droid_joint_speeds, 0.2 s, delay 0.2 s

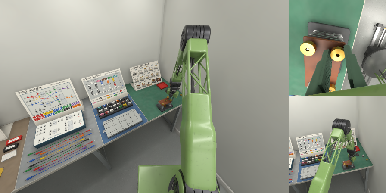R joints 8 53 108 -1 18 31, 827 -105 88, 1 -1 -100, -61 -79 0, 25. Torso joints 816. Base. Head -1 44. Camera 22 193 919, 72 -1 -69, -2 -100 0

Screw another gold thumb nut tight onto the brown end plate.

[-0.01, 0.00, 0.00, -0.08, 0.01, 1.68, 0.84, 0.000, 0.000, 0.000, 0.00, 0.00, 0.00]
